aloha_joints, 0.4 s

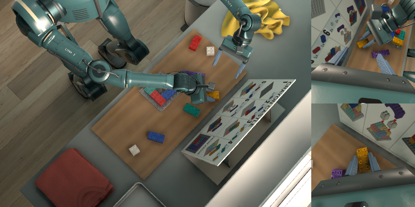R joints 76 -10 -79 35 -104 49 -10, 650 140 31, 38 48 -79, 78 -62 0, 31. L joints 80 36 -64 53 -76 82 -61, 634 219 147, 16 -60 -78, -97 -25 0, 86. Torso joints 258. Base. Camera 951 -405 1711, -24 20 -95, 68 74 -2
[1.400, 0.626, -1.109, 0.932, -1.320, 1.435, -1.057, 0.78, 1.320, -0.176, -1.373, 0.612, -1.810, 0.850, -0.166, 0.28, 0.258, 0.000, 0.000, 0.000]

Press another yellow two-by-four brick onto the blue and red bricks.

[1.400, 0.626, -1.109, 0.932, -1.320, 1.435, -1.057, 0.78, 1.328, -0.170, -1.373, 0.626, -1.809, 0.860, -0.156, 0.19, 0.258, 0.000, 0.000, 0.000]
